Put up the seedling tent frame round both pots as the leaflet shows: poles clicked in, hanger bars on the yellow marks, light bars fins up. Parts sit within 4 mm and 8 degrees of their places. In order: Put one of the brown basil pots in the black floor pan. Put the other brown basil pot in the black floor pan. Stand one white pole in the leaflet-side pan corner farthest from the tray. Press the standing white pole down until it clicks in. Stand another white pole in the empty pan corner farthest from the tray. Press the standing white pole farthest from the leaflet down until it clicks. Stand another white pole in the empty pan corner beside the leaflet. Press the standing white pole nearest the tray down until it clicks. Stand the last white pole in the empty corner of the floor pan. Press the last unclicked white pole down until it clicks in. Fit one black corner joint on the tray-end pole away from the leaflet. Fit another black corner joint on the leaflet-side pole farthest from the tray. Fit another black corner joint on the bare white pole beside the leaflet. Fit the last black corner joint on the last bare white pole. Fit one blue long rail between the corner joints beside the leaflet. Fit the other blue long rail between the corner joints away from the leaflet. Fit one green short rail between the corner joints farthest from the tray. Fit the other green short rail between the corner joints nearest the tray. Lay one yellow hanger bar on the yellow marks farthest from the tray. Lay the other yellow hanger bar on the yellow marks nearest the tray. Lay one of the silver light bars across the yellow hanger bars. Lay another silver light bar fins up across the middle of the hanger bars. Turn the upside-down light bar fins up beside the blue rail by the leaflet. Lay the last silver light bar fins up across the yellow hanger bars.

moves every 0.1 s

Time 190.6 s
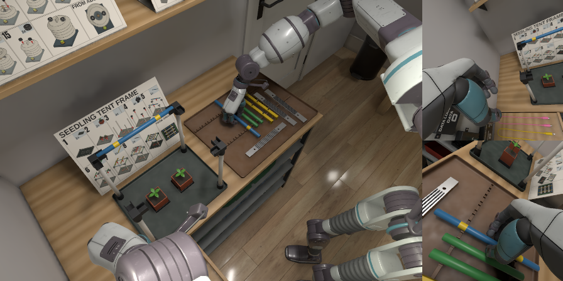C556 R525744450516598515428522435018t522540652i533578654m509579654e625625489 L461641276499600500592501461036t521470654i534414655m509414654e557571177

Rt500502501i500496500m500496500
hold
Rt500497500i500496500m500496500
R500501500t500499500i500501500m499500500
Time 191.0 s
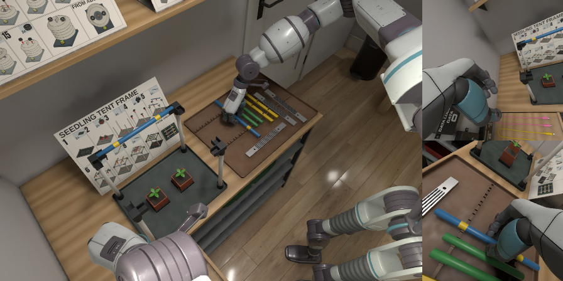C556 R525744450516598515427522435013t522542653i534575655m510576654e625625489 L461641277499600500592501461036t521470654i534414655m509414654e557571177

Rt501513496i499494498m499494498
Rt503528490i498488495m499489494
Rt504537484i497483493m499484492
hold
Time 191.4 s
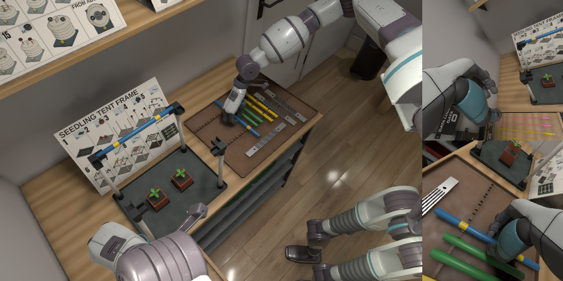C556 R525744450516598515427522435010t521544652i533574654m509574653e625625489 L461641277499600500592501461036t521470654i534414655m509414654e557571177

hold
R500494500i498483494
R499487500m499484493
R499480500t504533485
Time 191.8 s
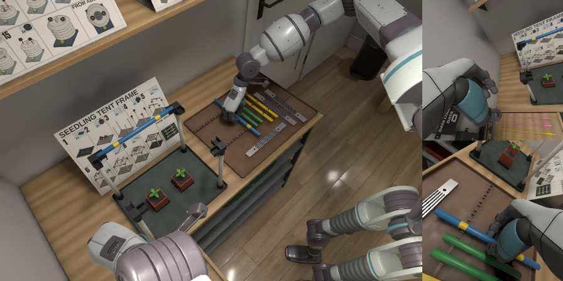C556 R525740450516598515427522435009t521545652i533574654m510575654e626624489 L461641277499600500592501461036t521470654i534414655m509414654e557571177

R499475499
R496466499500501500500
R492459497500503499500
R486454494500506498500
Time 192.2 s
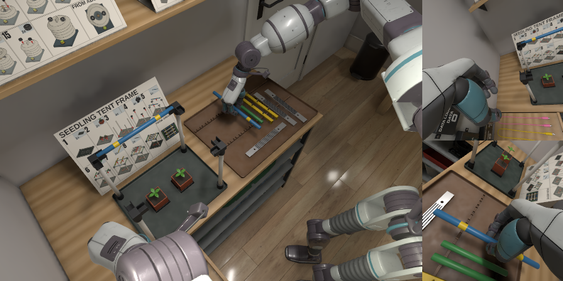C556 R524728449516598514426522436009t521545652i534574654m510575654e629620490 L461641277499600500592501461036t521470654i534414655m509414654e557571177

R481452492500509498500
R476451490500512498500
R475452488500514497500
R474454485500515496500
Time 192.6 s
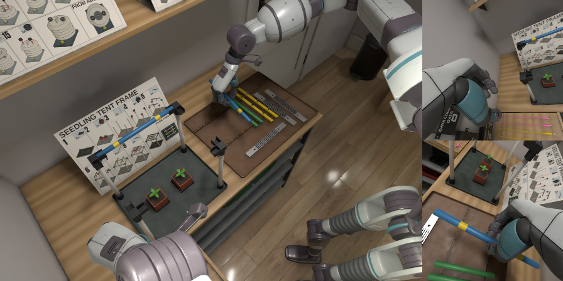C556 R514705444523597510416525451009t521545652i534574654m510575654e627619490 L461641277499600499592501461036t521470654i534414655m509414654e557571177

R473455483500516497500e476502498
R472457482500516497500
R469453479500517497500
R469454476500517497500
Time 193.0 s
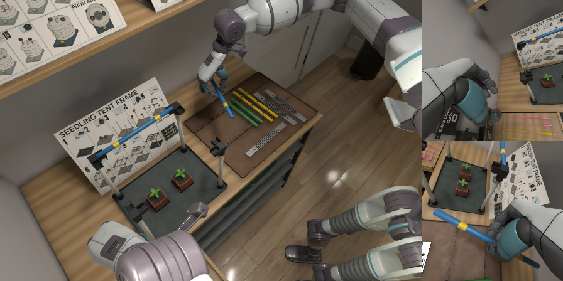C556 R502686436529596503408528471009t521545652i534574654m510575654e616621489 L461641277499600499592501461036t521470654i534414655m509414654e557571177

R472461475500516497500
R472462473500515497500
R472463471500515497500t505533485m497483491e457499489
R473465468501516497500
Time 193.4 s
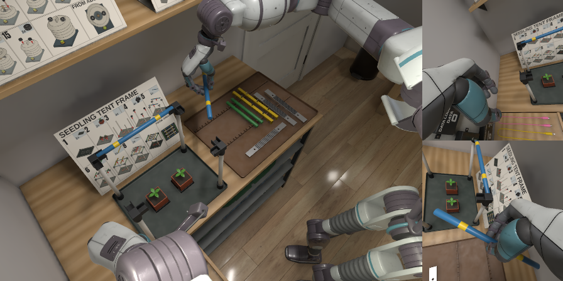C556 R491670424533594495406533493009t521545652i534574654m509575654e600622485 L461641277499600499592501461036t521470654i534414655m509414654e557571177

R474466465501516497500
R475470462500515497500
R476472460500515497500
R478475458500515497500e454493478
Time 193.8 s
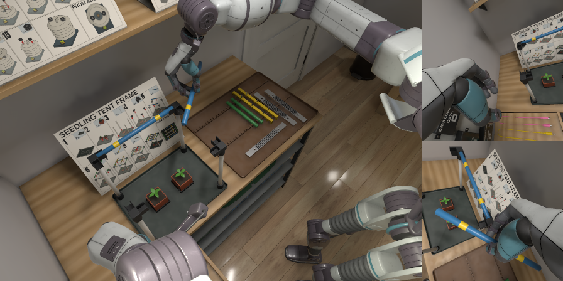C556 R481658407536593487408537514009t521545652i533574654m508574653e580621478 L461641277499600499592501461036t521470654i534414655m509414654e557571177

R480477456500516497500e455491476
R483482453501516497500e457492474
R485485450501515497500e458493472
R488490448500515497500
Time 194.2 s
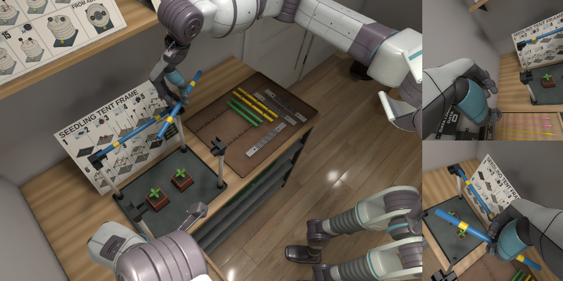C556 R474651390536591480415541532009t521545652i533574654m508574653e562617467 L461641277499600499592501461036t521470654i534414655m509414654e557571177

R491495448500515497500
R494498448500515498500
R496502447500515498500e467498468
R500509447500515497500e470491469
